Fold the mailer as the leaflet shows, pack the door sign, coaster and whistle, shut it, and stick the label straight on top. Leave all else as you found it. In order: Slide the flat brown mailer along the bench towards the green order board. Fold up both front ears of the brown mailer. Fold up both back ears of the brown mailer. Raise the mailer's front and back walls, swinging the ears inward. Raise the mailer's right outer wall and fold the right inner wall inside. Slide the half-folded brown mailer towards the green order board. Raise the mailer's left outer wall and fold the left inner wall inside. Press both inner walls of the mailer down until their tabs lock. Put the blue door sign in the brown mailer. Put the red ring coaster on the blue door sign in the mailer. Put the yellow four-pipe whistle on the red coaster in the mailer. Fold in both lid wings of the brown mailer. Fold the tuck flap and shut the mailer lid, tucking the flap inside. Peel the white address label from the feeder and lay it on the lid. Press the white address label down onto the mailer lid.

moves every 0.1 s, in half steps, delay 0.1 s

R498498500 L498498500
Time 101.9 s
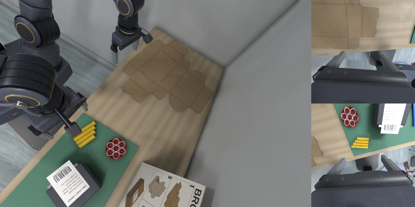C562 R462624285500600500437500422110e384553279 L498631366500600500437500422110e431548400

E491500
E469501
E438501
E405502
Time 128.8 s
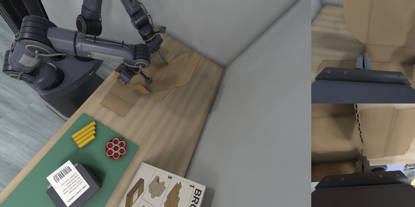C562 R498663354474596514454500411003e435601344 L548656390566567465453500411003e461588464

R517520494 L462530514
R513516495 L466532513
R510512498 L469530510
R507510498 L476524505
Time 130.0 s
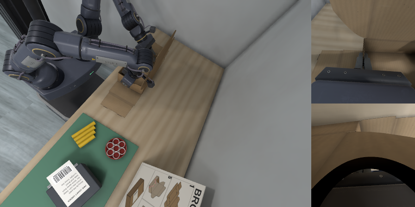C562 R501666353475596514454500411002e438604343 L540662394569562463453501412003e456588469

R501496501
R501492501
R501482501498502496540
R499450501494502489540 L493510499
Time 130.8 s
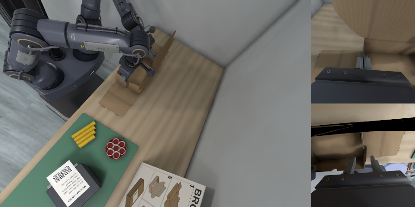C562 R500648350490599507455502411044e428597344 L540662393569561462452500412002e455588469

R483500421501500487500
R482520407504502490500
R483530413503500491500
R484544420503500491500
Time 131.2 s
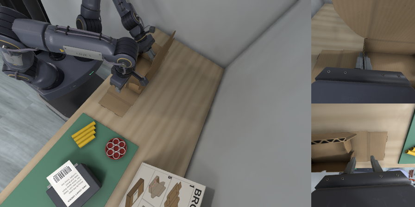C562 R497650334498600508455506411044e421594338 L540662393569561462452500412002e455588469

R486554430503500491500
R488556437501500493500
R490544449501500493500
R493526469
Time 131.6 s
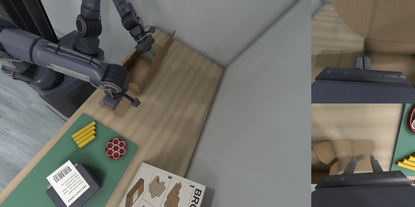C562 R494661319504600509456510411044e416595331 L540662393569561462452500412002e455588469

R497508492
hold
hold
R489498500500504500500
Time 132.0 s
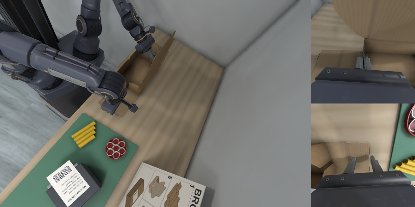C562 R494663317505599510456511411044e415595329 L540662393569561462452500412002e455588469

R479500502500506500500
R485518502500504500500
R494538503
R500536503
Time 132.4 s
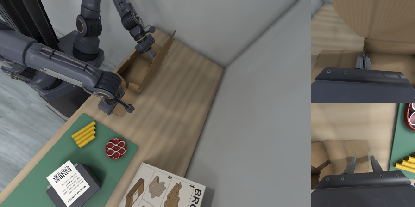C562 R491666317505599509454511412044e413594329 L540662393569561462452500412002e455588469

R502518507
R508506515
R511504524
R511496524
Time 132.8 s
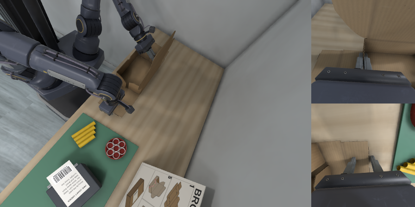C562 R492669318505600508453509412045e414594330 L540662393569561462452500413002e455588469

R506484514
R508464518
R511446524
R517440538
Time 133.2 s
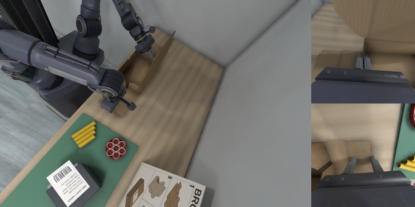C562 R493665320504600508453509412046e415594331 L540662393569561462452500412002e455588469

R524442550
R532456565
R534470567504500498464
R512484528
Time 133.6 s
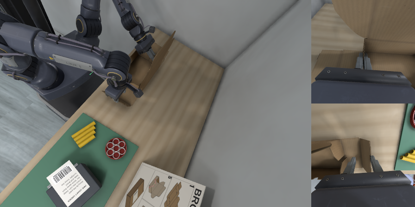C562 R498652329505600508453509412045e417594334 L540662393569561462452500412002e455588469

R482494472
R462502432508498494500
R455510417514500491500
R453528415517500491500
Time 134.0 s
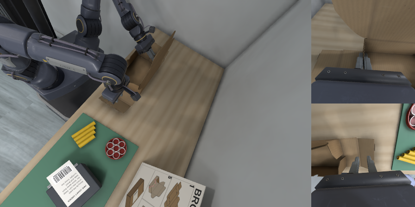C562 R492653319508599514453516413009e412593330 L540662393569561462452500412002e455588469

R461542428517500491500
R476558458518500492500
R493564490517500491500
R500542503511500494500
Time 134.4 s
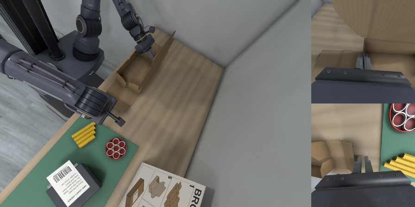C562 R487663309514596526455529416009e408594324 L540662393569561462452500412002e455588469

hold
hold
R499498501
R500500506501500499500
R514502532510500495500
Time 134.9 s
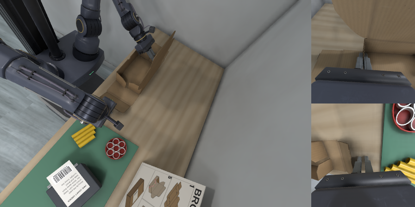C562 R487666310515594529455533417009e407595322 L540662393569561462452500412002e455588469

R526502560518500489500
R535498574524500486500
R535494571525500488516
R532488565524498489500
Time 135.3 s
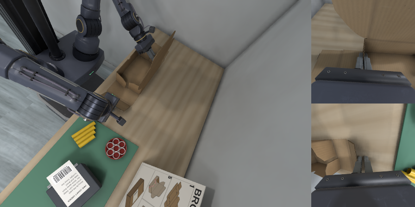C562 R492665320523588542458548423008e408596321 L540662393569561462452500412002e455588469

R524482547517500491540
R520458537508500494534
R523452543503500497500
R530454558
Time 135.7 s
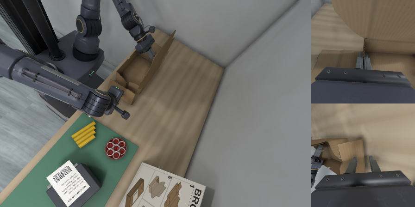C562 R497661329527582550461557428044e408596321 L540662393569561462452499412002e455589469

R534458567
R540458575
R541464576
R530488558496500502500
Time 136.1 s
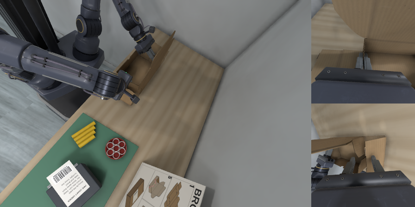C562 R505651343527582550461557428050e412595326 L539662393569561462452500412002e455588469

R515516533489500503500
R506528514479500497500
R500528506468502490497
R496526502463504487500
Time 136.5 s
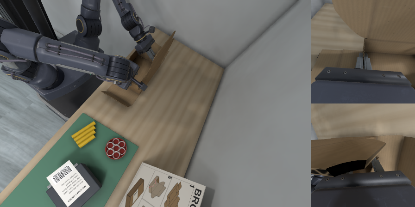C562 R509653352527586543461551423050e416594331 L539662393569562462452500412002e455588469

R496526499461504489500
R497524497463506490500
R497520497463508490500
R497518497463508490497
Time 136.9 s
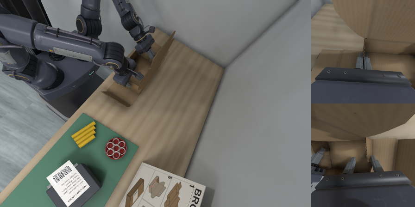C562 R509659352536592517462531413047e411590338 L539662393569562462452500412002e455588469

R499518499463510490496
R499518499464512491500
R496518499469512493465
R491516492480510495500
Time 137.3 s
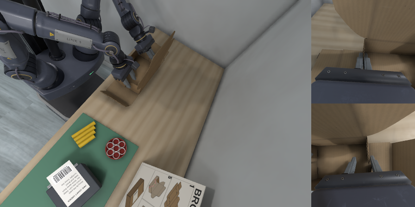C562 R509661351543589488457509410043e409588347 L539661393569561461451499413002e455588469

R485514486489506500500
R488514492
R491514497500502503500
hold
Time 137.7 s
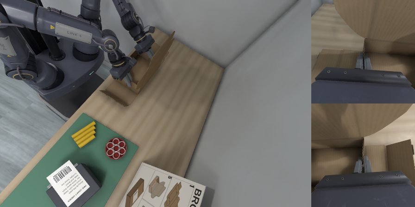C562 R508662349545586476453500412005e408587351 L539661393568561461451499413002e455588469

hold
R493512502500502503538
hold
R493512502
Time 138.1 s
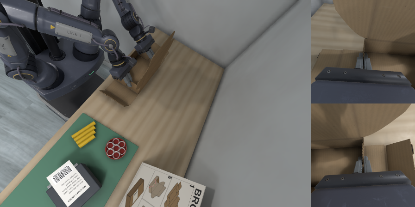C562 R508662348545586476452500412005e408587351 L539661393568561461451499413002e455588469

hold
R493514502503500503505
R493512499500500503492
R499502499500500500500
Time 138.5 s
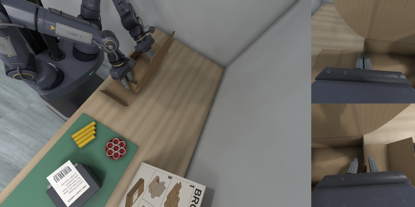C562 R507663349544587476452500412038e409587351 L539661393569561461451499413002e455589469

hold
hold
hold
hold
hold
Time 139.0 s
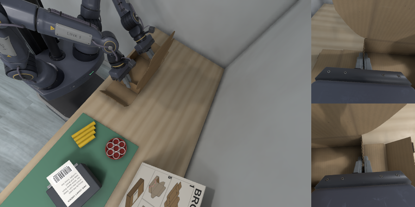C562 R507663348544586476452500412006e408587351 L539661393569561461451500413002e455588469

hold
R500512503
R500524503
R500532503
R500530503
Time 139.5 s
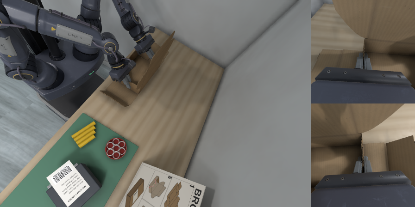C562 R507666348544586476452500412006e409587351 L539661393569561461451500413002e455588469

R500528503
R499530501
R499532501
R499528501
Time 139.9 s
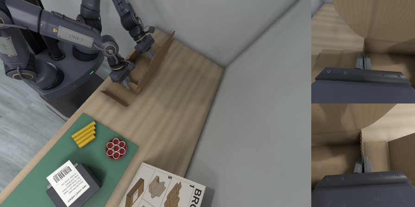C562 R507668348545586476452501412006e410587352 L539661393569561461451500413002e456588469

R499512501
R499494501
R499490501
R501490501
hold
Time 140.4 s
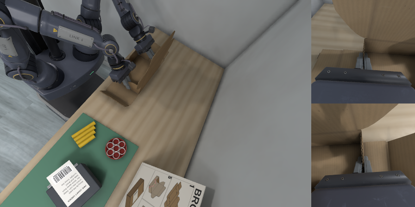C562 R507667348544587477452500412006e410587351 L539661393569561461451500413002e455589469

hold
R500490500500500500524
R499478501503500500526
R493450507514498502500
